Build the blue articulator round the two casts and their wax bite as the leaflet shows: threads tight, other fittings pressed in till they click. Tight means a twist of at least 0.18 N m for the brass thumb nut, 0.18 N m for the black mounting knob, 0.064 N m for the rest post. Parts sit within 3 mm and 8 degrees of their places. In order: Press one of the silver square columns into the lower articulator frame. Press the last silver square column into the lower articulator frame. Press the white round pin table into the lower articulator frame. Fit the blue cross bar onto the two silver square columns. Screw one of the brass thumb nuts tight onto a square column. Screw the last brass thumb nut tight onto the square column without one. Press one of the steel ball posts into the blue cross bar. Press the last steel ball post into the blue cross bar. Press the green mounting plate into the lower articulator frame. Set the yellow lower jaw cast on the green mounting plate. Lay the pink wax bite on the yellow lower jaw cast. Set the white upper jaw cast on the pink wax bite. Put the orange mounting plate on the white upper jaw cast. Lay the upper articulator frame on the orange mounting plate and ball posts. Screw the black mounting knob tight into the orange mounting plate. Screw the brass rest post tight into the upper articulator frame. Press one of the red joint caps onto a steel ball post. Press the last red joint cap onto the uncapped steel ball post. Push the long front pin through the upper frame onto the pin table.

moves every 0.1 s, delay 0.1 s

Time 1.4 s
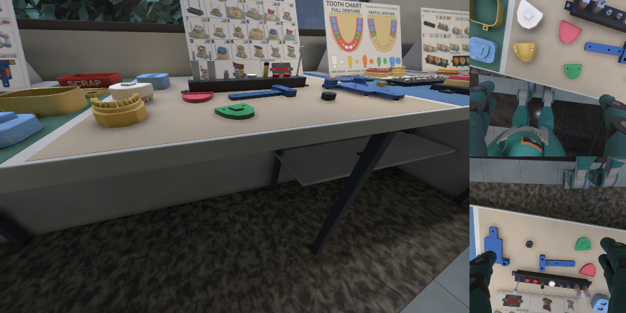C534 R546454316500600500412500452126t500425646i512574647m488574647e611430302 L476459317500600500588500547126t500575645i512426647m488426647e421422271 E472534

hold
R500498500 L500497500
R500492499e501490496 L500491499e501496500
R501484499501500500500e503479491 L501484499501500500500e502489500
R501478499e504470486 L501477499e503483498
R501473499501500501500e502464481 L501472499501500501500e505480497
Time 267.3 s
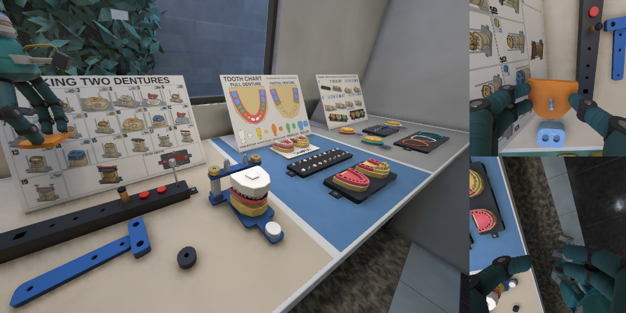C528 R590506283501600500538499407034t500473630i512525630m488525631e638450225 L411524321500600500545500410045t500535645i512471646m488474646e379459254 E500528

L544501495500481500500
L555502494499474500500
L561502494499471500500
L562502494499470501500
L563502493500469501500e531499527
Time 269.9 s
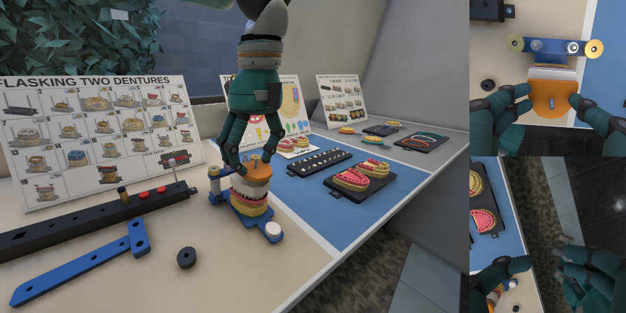C528 R590506283500600500538499407034t500473630i512525630m488525631e638450224 L508535313497600501586502551045t500535645i512471646m488474646e441466286 E500528

L499505501
L499505500501500500500
L500505500
L500505500
L500505500
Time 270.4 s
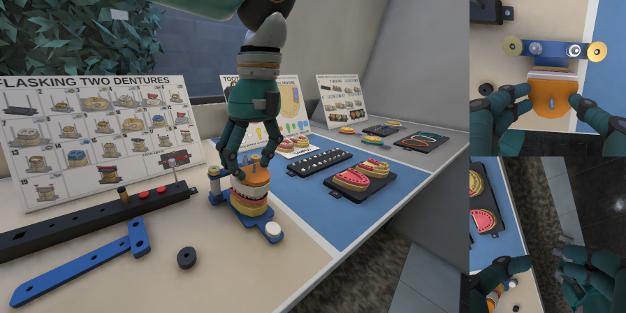C528 R590506283500600500538499407034t500473630i512525630m488525631e638450224 L508538314497600503586501551045t500535645i512471646m488474646e441467286 E500528

L500504499
hold
hold
L500500500
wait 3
Lt500491499i500507499
Lt500494499i500503499m500502499
Lt500498500i500497500m500495500
Lt500501500i500495500m500492500
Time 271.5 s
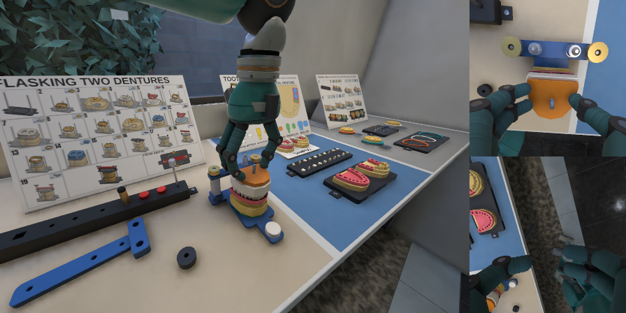C528 R590506283500600500538499407034t500473630i512525630m488525631e638450224 L508538314497600502586501551045t500535645i512471646m488473646e441468286 E500528

Li500495500m500492500
Lm500495500
L500497500
L500487500t500501501
L500477500
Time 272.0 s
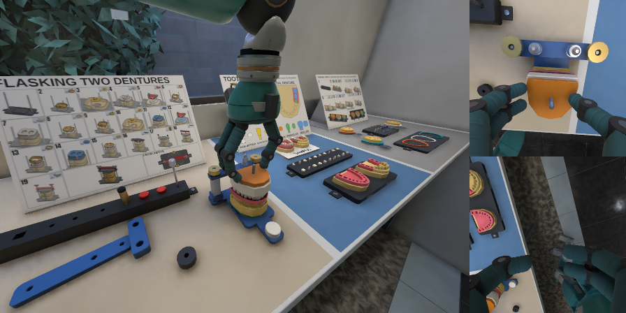C528 R590506283500600500538499407034t500473630i512525630m488525631e638450225 L507537313497600502586502551053t500535645i512466646m488466646e440467287 E500528

L500468500499500499500
L500466500498500498500m500500501
L500471500498500498500
L500479500
L500489500499500499500
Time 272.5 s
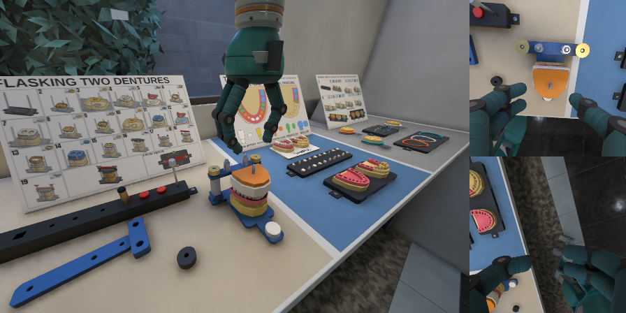C528 R590506283500600500538499407034t500473630i512525630m488525631e638450225 L507522313499600500586500551053t500536646i512466646m488465647e439459286 E500528

hold
L500501500
hold
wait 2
Lt500504501i500496502m500496501
Lt500515503i500485503m500485502
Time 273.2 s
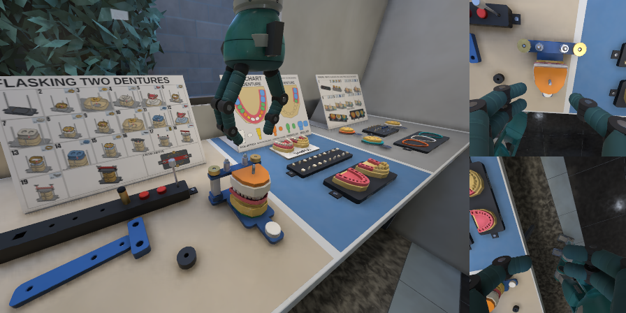C528 R590506283500600500538499407034t500473630i512525630m488525631e638450224 L508520313500600500586500551054t500536646i512466646m488465647e439459286 E500528

Lt500526502i500471502m500476502
Lt500533499i500469499m500468499
Lt500522498i500479498m500478498
Lt500512497i500486497m500484497
Lt500507497m500493498
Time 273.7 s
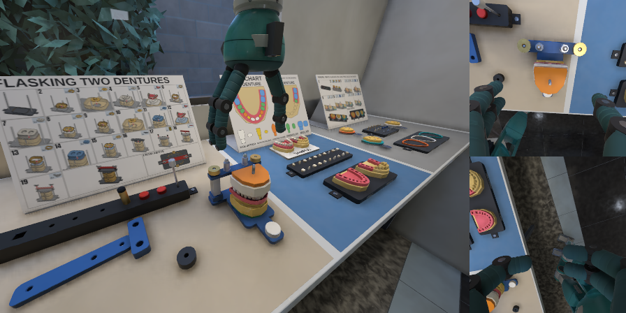C528 R590506283500600500538499407034t500473630i512525630m488525631e638450224 L508520313500600500586500551122t500571647i512431648m488432648e439459286 E500528

Lt500505498i500496499
L499500500t500499500i500502500m500502500
L491503497500505500500t500487500i500511500m500511500
L480507492500511500500i500512500m500512500
L467510487500519500500t500490499i500510499m500510499
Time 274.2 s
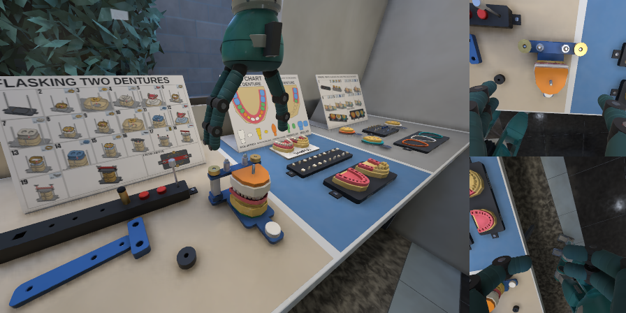C528 R591506283500600500538499407034t500473630i512525630m488525631e637450224 L505521312500600500589500546116t500567646i512434647m488434647e434459286 E500528

L457513483500526500500t500493499i500510499m500510499
L451515481500531500500t500494500i500511500m500511500
L449517479500534500500t500495500i500512500m500512500
L448517479500534500500t500494500i500513497m500512497
L448517479499534500500t500493500i500512493m500512493
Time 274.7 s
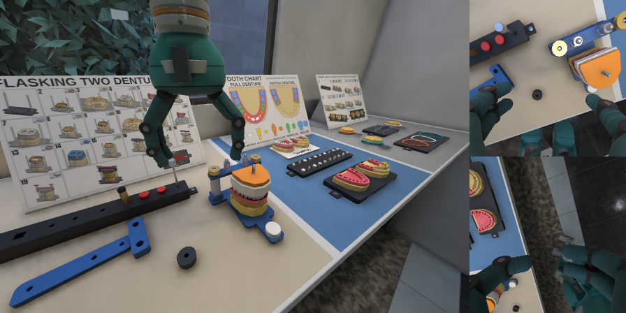C528 R591506283500600500538499407034t500473630i512525630m488525631e638450224 L481529302500600501600500494088t500556645i512451646m488451646e407463278 E500528

L448518479499534500500t500492500i500513487m500513487
L449520480500534500500t500491499i500512487m500512487e456501470
L455524482500533500500t500491495i500510491m500510491
L462529485500531500500t500490491i500503496m500503496
L474532489500526500500t500490488i500503499m500503499
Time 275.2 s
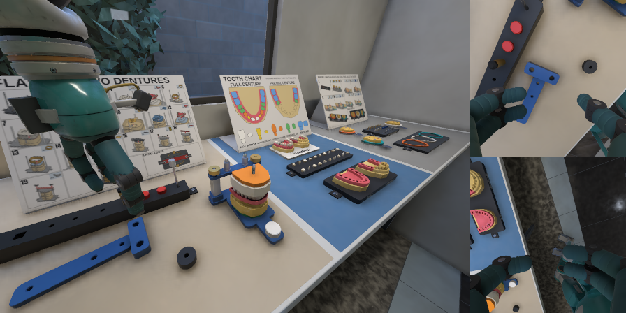C528 R590506283500600500538500407034t500473630i512525630m488525631e638450224 L454540292500600500577500437055t500543643i512470631m488470631e386466263 E500528

L486530494500520500500t500489489
L495519498500512500500t500492496i500501500m500501500
L499508500500505500500t500501504i500503499m500503499
Lt500504502i500501500m500501500
Lt500499496
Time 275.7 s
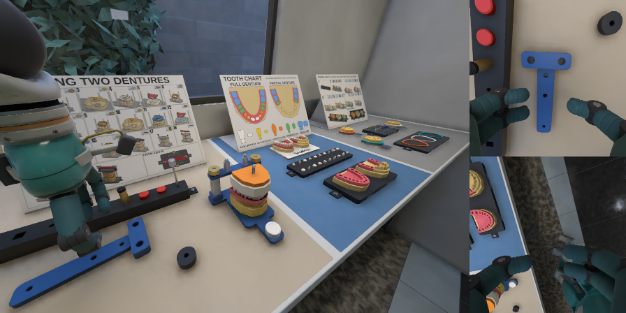C528 R591506283500600500538499407034t500473630i512525630m488525631e638450224 L449551289500600500559500419043t500533634i512473630m488473630e384470261 E500528

hold
L500500500500499500500t500496496
L499502500500488500500t500497499
L499504500500474500500
L499503501500463501500t500499500
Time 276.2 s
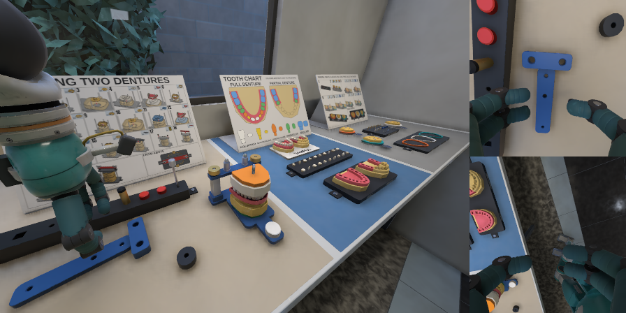C528 R591506283500600500538499407034t500473630i512525630m488525631e638450224 L448551289500600500568500427039t500529629i512473631m488473631e383471261 E500528

L499502501499456501500e500502500
L499501500499453500500
L500500500500452500500
L500501500500452501500
L500501500500452501500
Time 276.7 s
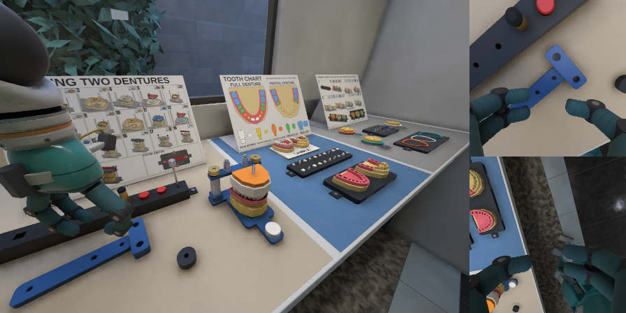C528 R590507283500600500538499407034t500473630i512525630m488525631e637450224 L448552289500600500600500502039t500528629i512473631m488473631e383473260 E500528

L500501500500452500500e499502499
L500500500500452500500
L500500500499452500500
L500501500499452500500
L500501500500452501500
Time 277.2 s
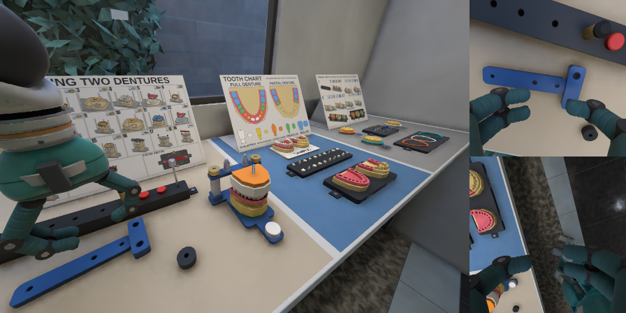C528 R590506283500600500538499407034t500473630i512525630m488525631e638450224 L448553289500600500561500580039t500528629i512473631m488473631e382475260 E500528

L500501500500451501500e500503500
L500500500500452500500
L500500500500452500500
L500501500499452500500
L500501500499453500500
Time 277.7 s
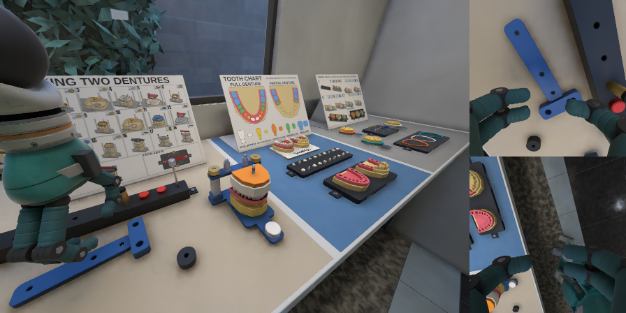C528 R590506283500600500538499407034t500473630i512525630m488525631e637450224 L448553289500600500466500594039t500528629i512473631m488473631e382478259 E500528

L500500500500468500500
L500500500500487500500
hold
hold
L499510501
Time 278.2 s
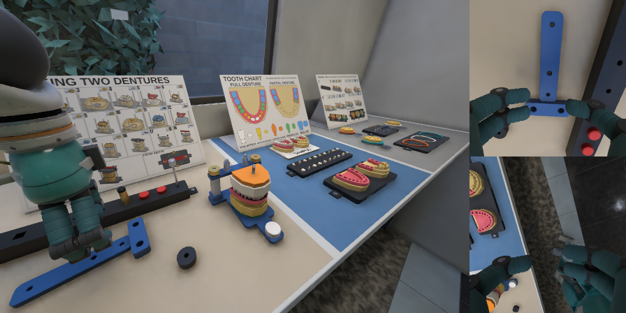C528 R590506283500600500538499407034t500473630i512525630m488525631e638450224 L448553289500600500441500580039t500528629i512473631m488473631e382479259 E500528

L499520502e503507501
L499525501
L499523501
L499520499
L500514500
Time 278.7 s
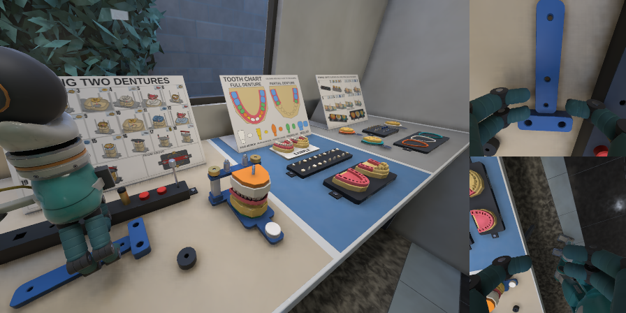C528 R590507283500600499538499407034t500473630i512525630m488525631e638451225 L447564290500600500441500581039t500528629i512473631m488473631e383485259 E500528

L500507500
hold
hold
Lt500496500i500504500m500504500
Lt500495500i500505500m500505500
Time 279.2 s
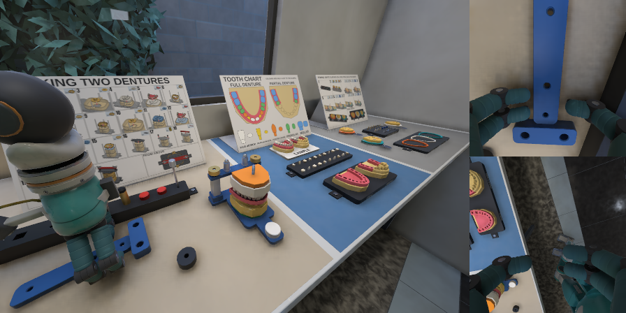C528 R590507283500600500538499407034t500473630i512525630m488525631e637451225 L447566290500600500441500581037t500528629i512474631m488474631e384486259 E500528

Li500505500m500505500
Lt500497500i500505500m500505500
Li500501500m500505500
Lt500498500i500499500m500505500
Lt500497500m500499500
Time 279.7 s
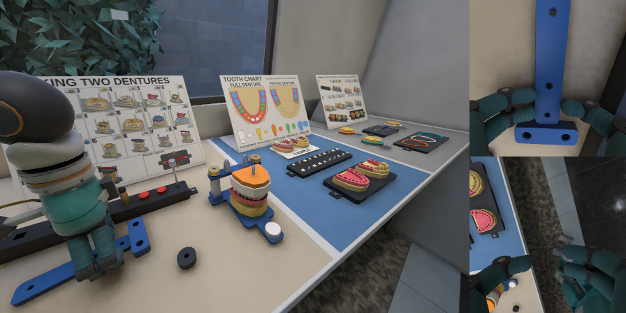C528 R590507283500600500538499407034t500473630i512525630m488525631e638450225 L447566290500600500441500581026t500523629i512478631m488480631e384486259 E500528

Lt500501500i500501500m500501500
Lt500498499i500504499m500503499
hold
Lt500497499i500503499m500504499
hold
Lm500504499
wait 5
L500500500
hold
hold
hold
hold
L500499501
L500498501
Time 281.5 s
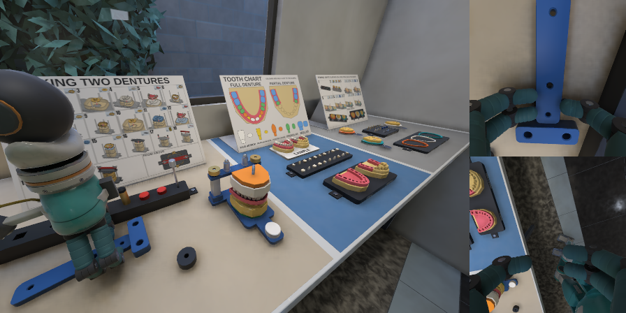C528 R590507283500600500538499407034t500473630i512525630m488525631e638451224 L447566290500600500441500581024t500522629i512481630m488481631e383485259 E500528

Lt500496498i500502500m500504499
Lt500495498i500503500m500505498
hold
Lt500494497i500504499m500506497
Lt500493496m500507497
Li500505498
L500499500
L500492500t500491496i500506498m500508497
L500483500
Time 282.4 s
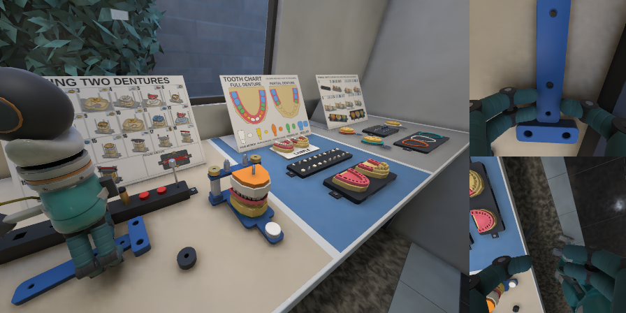C528 R590507283500600500538499407034t500473630i512525630m488525631e638451224 L447563290500600500441500581024t500522630i512481631m488481632e383485259 E500528

L500473500t500490495i500507497m500509496
L500465499
L500459500t500489494i500508496m500510495
L499457500
L500462500
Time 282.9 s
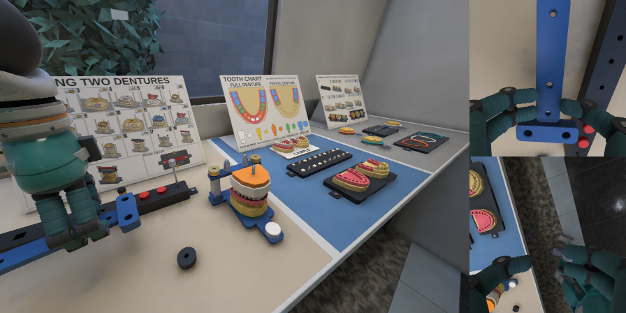C528 R590507283500600500538499407034t500473630i512525630m488525631e638450224 L447546290500600500441500581023t500522630i512481631m488481632e381475258 E500528

L500469500e499481501
L500483500e500487501
L500494500t500488494i500509496m500511494
hold
hold
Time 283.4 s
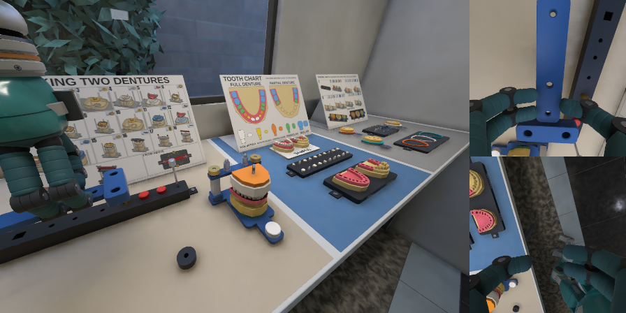C528 R590506283500600500538499407034t500473630i512525630m488525631e637450224 L447537290500600500441500581023t500522630i512481631m488481632e381469258 E500528

hold
hold
B498499505
B494497518
B489494536
B484492551
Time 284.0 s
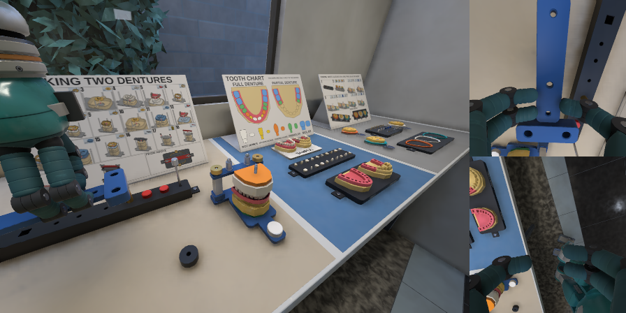C528 R589506284501600499540499408034t500473630i512525630m488525631e637450228 L446537288500600500439500579023t500522630i512481631m488481632e379469251 E500528

B481490559
B481490559
B483491552
B488494537
B494497519
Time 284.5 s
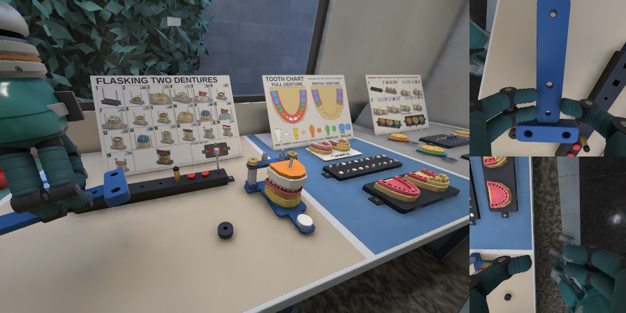C528 R587507286501600500542499409034t500473630i512525630m488525631e636451232 L444538287500600500437500578023t500522630i512481631m488482632e378470251 E500528

hold
hold
hold
hold
hold
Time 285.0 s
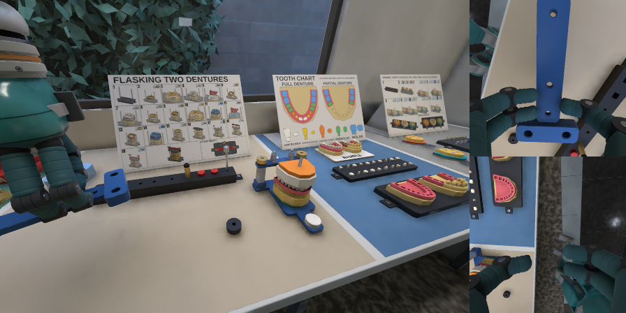C527 R591505282500600500537499407034t500473630i512525630m488525631e637449224 L448536291500600500442500581023t500522630i512481631m488482632e381468260 E500528

hold
hold
L512498505500496500500
L526496510500491500500
L539494515500486500500
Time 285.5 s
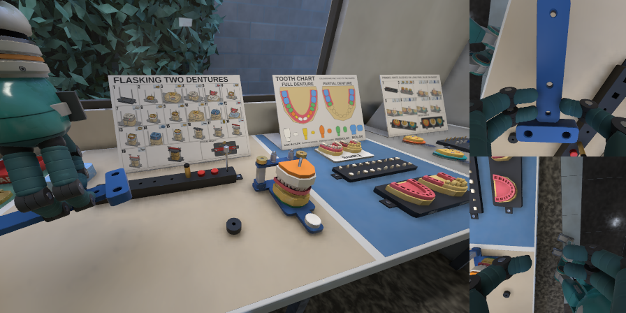C527 R591505282501600500537499407034t500473630i512525630m488525631e637449224 L451535292500600500438500579023t500522630i512481631m488482632e385469264 E500528

L547493518500482500500
L552492520500479500500
L554492520500478500500
L555492521500478500500
L555492521500477499500
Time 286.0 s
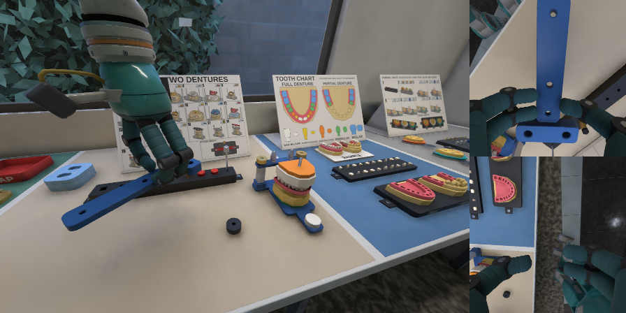C527 R591505282501600500537499407034t500473630i512525630m488525631e637449224 L478531303500600500414500552023t500522630i512481631m488482632e410472281 E500528

L555492521500477499500
L556492521501478500500
L556492521501478500500
L556492521501477499500
L555492522500478499500
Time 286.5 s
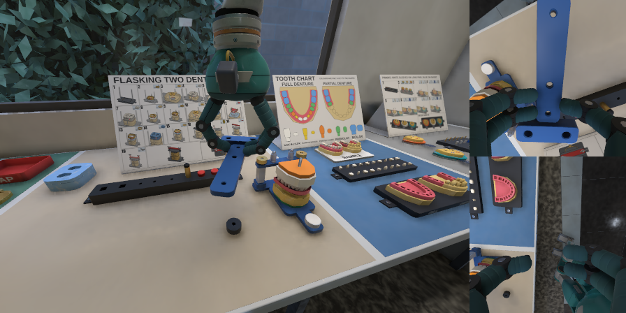C527 R591505282501600500537499407034t500473630i512525630m488525631e637449224 L508527314501600500401501511023t500522630i512481631m488482631e442471288 E500528

L553493521500479499500
L548496519501481499500
L540500516501484499500
L525508511501489499500
L511514506501494499500
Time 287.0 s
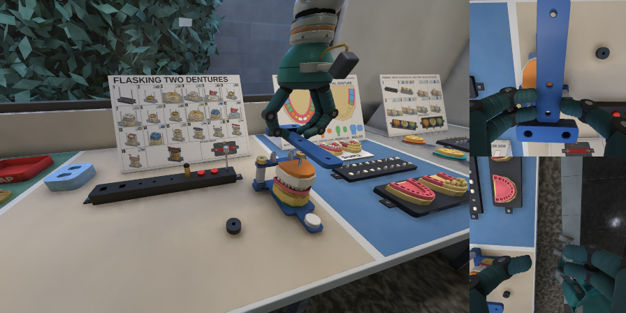C527 R591505282501600500537499407034t500473630i512525630m488525631e637449224 L534527323502600499403502475023t500522630i512481631m488482631e471469282 E500528

L502511503
L500503501501500500500
L499499501
hold
hold
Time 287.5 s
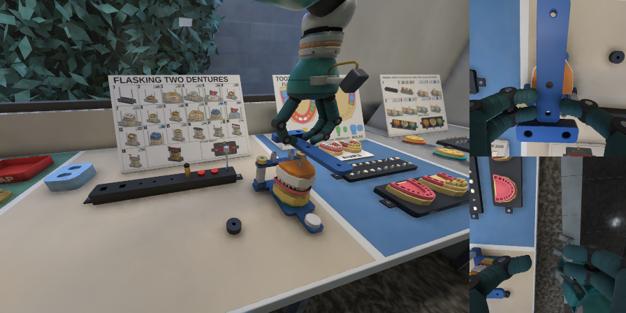C527 R591505282500600500537499407034t500473630i512525630m488525631e637449224 L535529324502600500404502473023t500522630i512481631m488482631e472470282 E500528

L499501500
L499503501500501500500
L498504501
L498504501500501501500
L498504501
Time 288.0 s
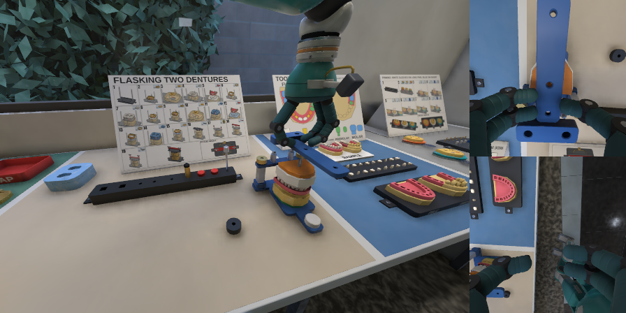C527 R591505282500600500537499407034t500473630i512525630m488525631e637449224 L534531325501600500403501475023t500522630i512481631m488482631e472471282 E500528

L499504501500501501500
L498504501
L498503501500501500500
L499504500
L500504500t500488492i500508496m500510495
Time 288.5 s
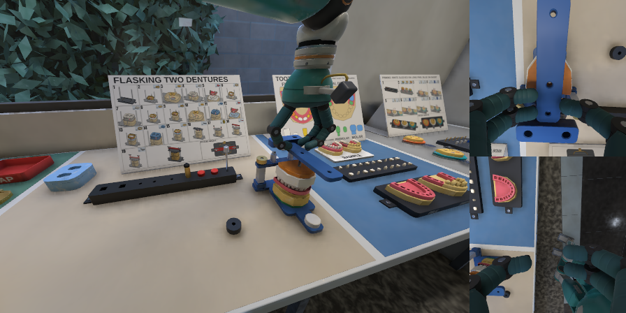C527 R591505282500600500537499407034t500473630i512525630m488525631e637449224 L533533325501600500403501476023t500522630i512481631m488482631e472472282 E500528

L500504500
L500504500
L500505500
L500504500
L500504500
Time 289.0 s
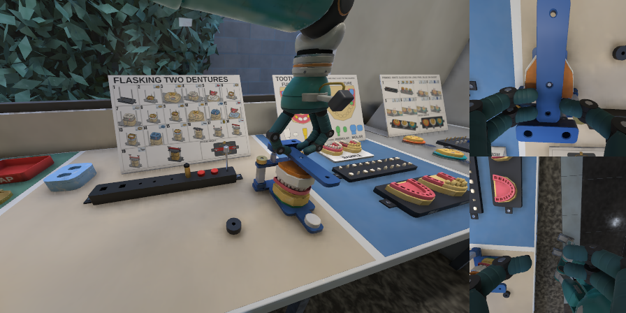C527 R591505282500600500537499407034t500473630i512525630m488525631e637449224 L533536325501600500403501476023t500522630i512481631m488481632e472474282 E500528

L500504500
L500505500
L500504500
L500504499
L501504499
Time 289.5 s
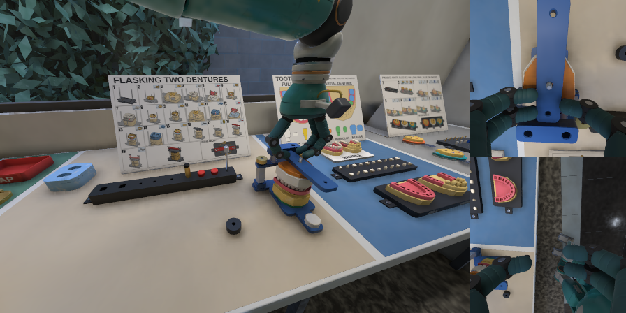C527 R591505282500600500537499407034t500473630i512525630m488525631e637449224 L533539325501600500403501476023t500522630i512481631m488481632e472475281 E500528

L501503500
hold
hold
L500500500
hold
hold
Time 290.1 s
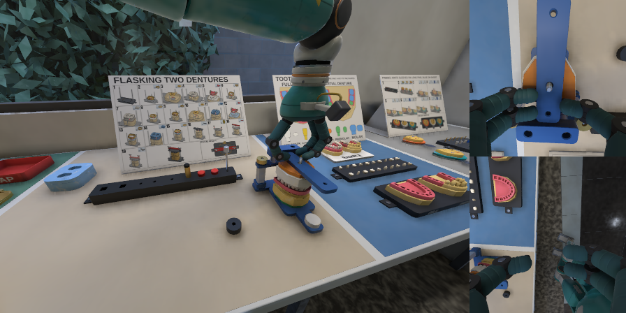C527 R591505283500600499537499407034t500473630i512525630m488525631e637449224 L533539325501600500403501476023t500522630i512481631m488482631e473475281 E500528

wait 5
Lt500491495i500506498m500507497
Lt500497498i500502499m500502499
Lt500501500i500499500m500499500
Lt500503500i500497500m500497500
Lt500504500i500496500m500496500
Lt500506500i500493500m500492500
Lt500504500
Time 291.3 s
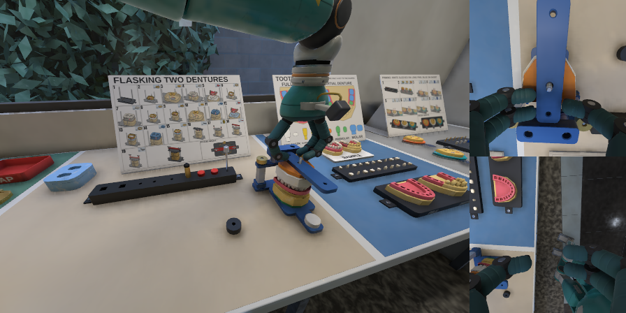C527 R591505282500600500537499407034t500473630i512525630m488525631e637449224 L533539325501600500403501476032t500526630i512477631m488477631e473475281 E500528

Lm500496499
hold
hold
L499498499t500501500i500498500m500498500
L495489496500503500500
L489482491500507500500m500499500
